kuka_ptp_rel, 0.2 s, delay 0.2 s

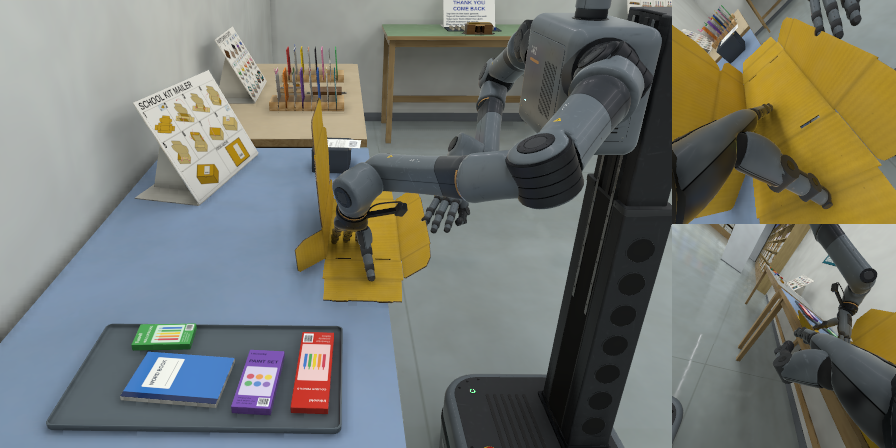R joints 3 67 -73 133 -8 -19 34, 281 -44 834, 12 23 -97, 41 87 26, 49, tips 44 82 85, 33 143 96, 6 153 102, -22 143 98. L joints 46 62 -66 105 86 -52 -41, 516 163 855, 3 16 -99, -8 98 16, 96, tips 43 12 121, 34 -145 93, 6 -157 97, -22 -144 97. Torso joints 713. Base. Camera 547 1212 1470, 1 -90 -44, -100 -1 0

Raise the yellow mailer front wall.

R: PTP_REL {A1 16.67, A2 1.09, A3 -7.49, A4 -0.17, A5 15.50, A6 0.33, A7 -4.55}
R: GRIP(48.7)
L: PTP_REL {A1 -0.02, A2 0.00, A3 0.02, A4 -0.07, A5 0.08, A6 0.01, A7 -0.11}
